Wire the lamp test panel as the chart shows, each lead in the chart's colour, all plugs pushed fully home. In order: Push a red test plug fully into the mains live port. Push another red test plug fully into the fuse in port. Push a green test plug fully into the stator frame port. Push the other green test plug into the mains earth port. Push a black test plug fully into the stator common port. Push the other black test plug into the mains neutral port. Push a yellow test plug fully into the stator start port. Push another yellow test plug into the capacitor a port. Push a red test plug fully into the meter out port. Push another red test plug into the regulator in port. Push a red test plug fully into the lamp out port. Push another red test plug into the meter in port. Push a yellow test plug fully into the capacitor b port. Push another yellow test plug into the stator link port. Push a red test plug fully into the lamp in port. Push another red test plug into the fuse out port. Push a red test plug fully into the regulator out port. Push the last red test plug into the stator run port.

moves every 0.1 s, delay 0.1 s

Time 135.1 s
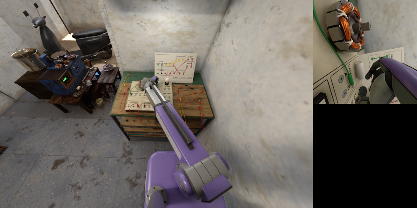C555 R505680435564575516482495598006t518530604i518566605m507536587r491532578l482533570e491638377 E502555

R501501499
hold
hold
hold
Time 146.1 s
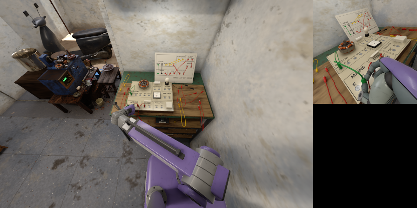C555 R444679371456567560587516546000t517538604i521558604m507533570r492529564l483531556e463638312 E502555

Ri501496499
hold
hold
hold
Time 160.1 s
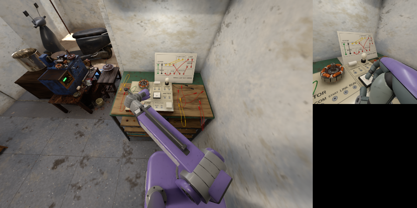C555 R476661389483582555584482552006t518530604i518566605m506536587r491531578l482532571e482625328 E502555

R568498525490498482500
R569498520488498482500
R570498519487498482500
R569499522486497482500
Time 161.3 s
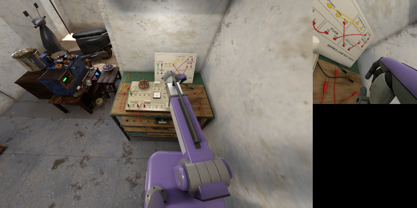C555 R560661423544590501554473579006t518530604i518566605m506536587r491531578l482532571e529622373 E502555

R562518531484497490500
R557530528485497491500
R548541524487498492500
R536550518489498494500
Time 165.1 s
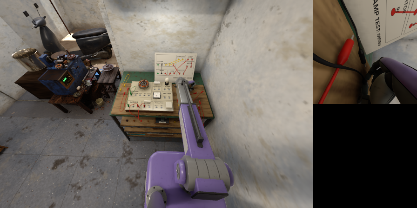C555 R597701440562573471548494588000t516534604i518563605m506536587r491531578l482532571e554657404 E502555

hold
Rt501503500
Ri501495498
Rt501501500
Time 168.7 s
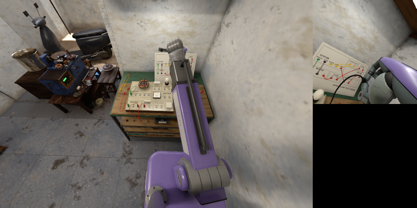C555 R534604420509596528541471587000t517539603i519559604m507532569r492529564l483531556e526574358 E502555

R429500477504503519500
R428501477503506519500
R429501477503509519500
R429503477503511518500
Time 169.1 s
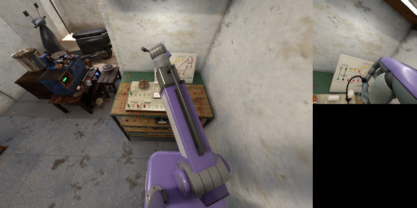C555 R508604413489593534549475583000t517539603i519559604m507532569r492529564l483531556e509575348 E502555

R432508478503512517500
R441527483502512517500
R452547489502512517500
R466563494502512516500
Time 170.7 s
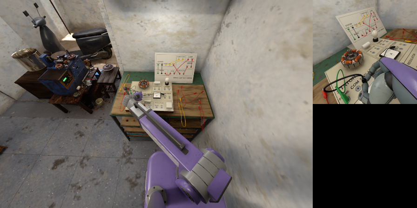C555 R455679403457567561588515546000t517539603i519559604m507532569r492529564l483531556e470639339 E502555

Rt501506496i501496499
hold
Ri501495497
hold
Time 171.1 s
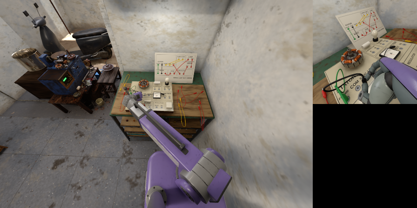C555 R455679403457567560588515546000t517539603i519560605m507532570r492529564l483531556e470639340 E502555

R502499500
hold
hold
hold
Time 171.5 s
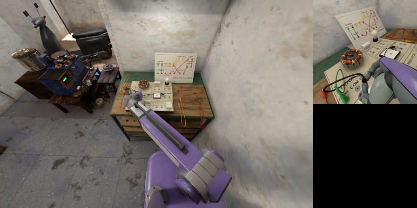C555 R456679403457567560588515546000t517539603i519560605m507532570r492529564l483531556e470639340 E502555

R497501507
R494503514499500499500
R492505519
R493506518500499499500
R495507514500499499500
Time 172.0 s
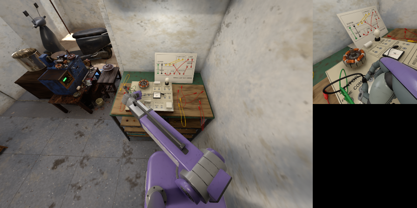C555 R453680408458568560588515545000t517539603i519560605m507532570r492529564l483531556e468640344 E502555

R497506508
R499505503
R500505501
R501504500
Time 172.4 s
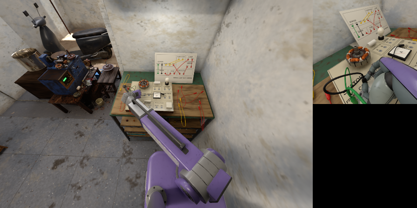C555 R452683412458569559588514546000t517539603i519560605m507532570r492529564l483531556e466642349 E502555

R501502499
R501501499
R501501499
hold
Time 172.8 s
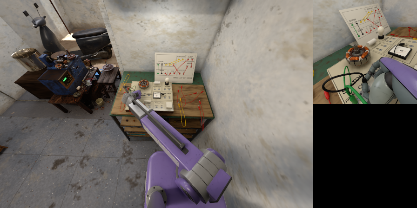C555 R452684412458569559588514546000t517539603i519560605m507532570r492529564l483531556e466644349 E502555

R501500500
R501500500
hold
hold
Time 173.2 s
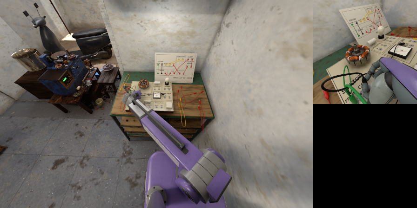C555 R452685412458569559588514546000t517539603i519560605m507532570r492529564l483531556e466644349 E502555

hold
R501500499i501493497
R501501499t501507496
hold
R500500500
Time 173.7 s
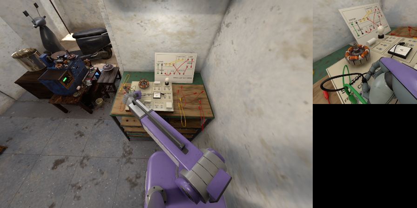C555 R452686412458569559588514546000t517539603i519560605m507532570r492529564l483531556e466644349 E502555

R500500500
R501501499
R501501499
Rt501508495i501492496
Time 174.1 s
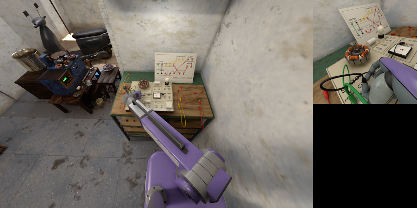C555 R452686412458569559588514546000t517539603i519560605m507532570r492529564l483531556e465645349 E502555

Rt501509494i501491495
R501501500t502511493i502490494
Rt502513492i503488493
R501501500t502514491i503487492
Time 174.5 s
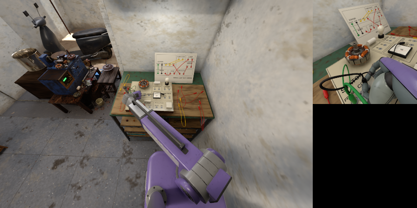C555 R452686412458569559588514546000t518539603i520559604m507532570r492529564l483531556e465645349 E502555

R501501500t502516490i500486491
Rt502516489
R501501500i502487492
R500502500
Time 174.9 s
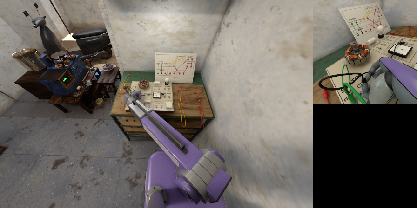C555 R452686412458569559588514546000t517538604i519559604m507532570r492529564l483531556e465645349 E502555

hold
hold
R501502500
hold
R501502500
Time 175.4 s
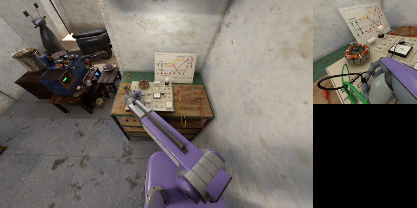C555 R452687412458569559588514546000t518538604i521558603m507532570r492529564l483531556e465645349 E502555

R501502500
R501503500
hold
hold
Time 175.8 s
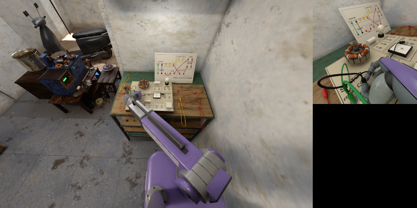C555 R452687412458569559588514546000t518538604i521559603m507532570r492529564l483531556e465646349 E502555

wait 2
R501499500t501513491i500490495
Rt501505497i500497498
Rt501500500i501500500r500500501
Rt501499500i501501500r500499500
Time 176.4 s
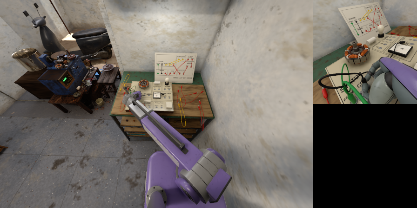C555 R452687412458569559588514546000t517538604i519559604m507532570r492529564l483531556e465646349 E502555

Rt500499500r500500499
Rt500499500i500501500r500500499
Rt500497500i501503501
Rt500494502i500505501m500500505r500500503l500500502
Rt500494502i498504501m500501511r499501506l499500508
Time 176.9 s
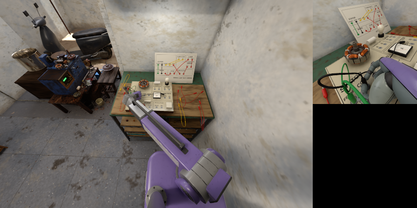C555 R452687412458569559588514546000t518535604i521562604m507532570r493529564l483531556e465646349 E502555

Rt500497500i498502500m500502511l499500506
Ri498500500m500503510r499502508l499501509
Rm499503507r499502506l500501505
Rr499501506l500502504
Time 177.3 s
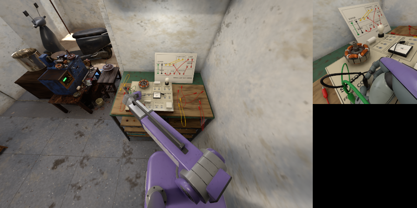C555 R452687412458569559588514546004t518531605i518565605m507535583r492530573l482531565e465646349 E502555

Rm500501503r500501503l500501502
Rl500501502
Rl500500503
R501498500501500498500
R502495500504500495500
R502493500506500493500
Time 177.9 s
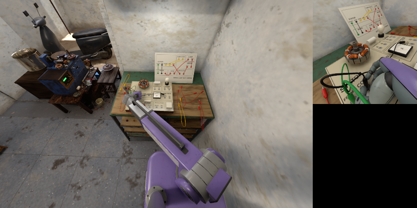C555 R452687413458569559588513546005t518531604i518565605m507536587r492531578l482532570e465646349 E502555

R502492500507501493500
R502493501506501495500
hold
R502498500501500499500
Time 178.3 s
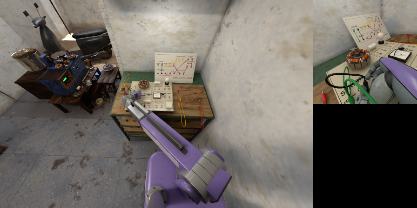C555 R452685413465567565589501546004t518531604i518565605m507536587r492532578l482532570e463647347 E502555

hold
Rt499503500i500497500
Rt500505499i501495499
Rt500504500i501495499
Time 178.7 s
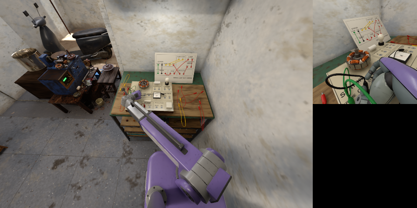C555 R453684413466567566589500546004t518532604i518564605m507536587r492532578l482532570e463648347 E502555

Rt500503500i501495499
Ri501495499
Rt500498500i500498500
Rt501503497i501495497m500500499r500499499l501500499
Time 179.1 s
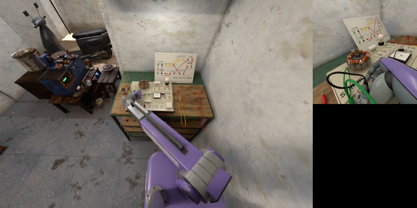C555 R453684413466567566589500546000t518535605i519558604m507536587r492532578l482532570e463648347 E502555

Rt501510493i502491493m500498496r500499496l501499497
Rt502516490i503487490l502499496
Rm500498496r500499496l502499496
Rt502518489i503485490m500498496r500499496l502500496
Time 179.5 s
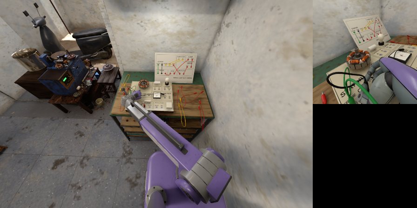C555 R453684413465567566589500546000t518536604i520556602m507534583r492531575l483531566e463648347 E502555

Ri503485490m500498496r500499496l501499496
Rt501518488m500499496r500499496l501499496
Rt501519487m500499496r500499496l501499496
Rm500499496r500499496
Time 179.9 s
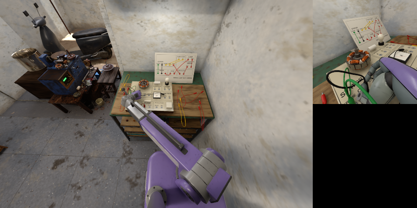C555 R453684413465567566589500546000t519537605i520556603m507533578r492529571l484530561e463648347 E502555

R501500500m500499496r500499496
R501502500m500499496r500499496l500501499
R501505500
R501507500m500500497r500500497l500501499
R501508500
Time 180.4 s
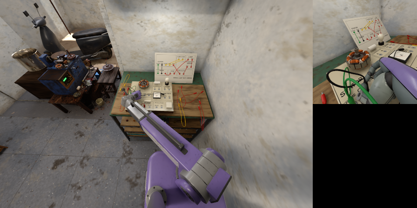C555 R453685413465567566589500546000t520537604i520556603m507531573r492528566l484530558e463648347 E502555

R500509500
R500510500t499518487i503486491m500501498r500501497
Rt499518488i503485489
hold
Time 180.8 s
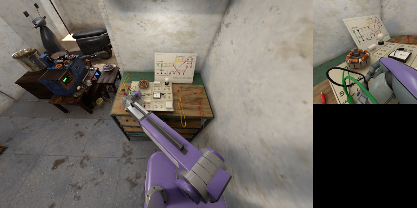C555 R452686414466567566589500546000t522537604i520556602m507532570r492529565l483531557e462649348 E502555

hold
R500503501
R500499501
R500497501
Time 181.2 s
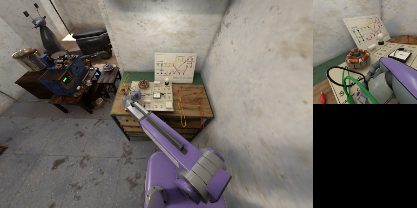C555 R452686414466567566589500546000t522537604i520556602m507532569r493529564l483531557e462649348 E502555

R500496500t499514492i502488493
Rt501505497i501496497r500500499
Rt502500499i500500499r500500501
Rt502499499i500501499r499500500
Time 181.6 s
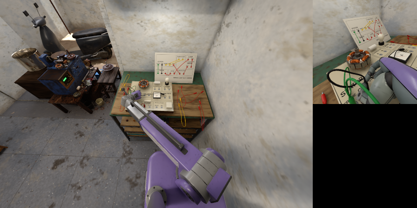C555 R452685413466567566589500546000t520537604i520556603m507532569r493529564l483531557e463648347 E502555

Rt501498500r500500499
Ri500501500r500500499
Rt500496500i499502501
Rt499495500i499507502m500501505r500500503l500500502
